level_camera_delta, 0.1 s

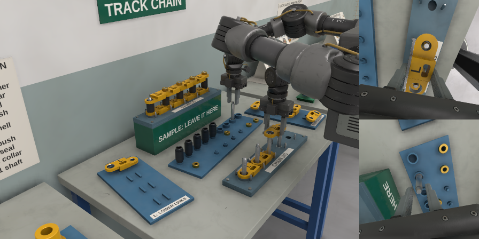R 220 548 1366, 0 100 0, 76 0 -65, 28. L 329 552 1072, 1 100 1, 76 0 -65, 50. Base. Camera 667, -2 42 91, 100 4 0

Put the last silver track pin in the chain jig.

R500523500500500500500 L501518500500500500490 B500500500
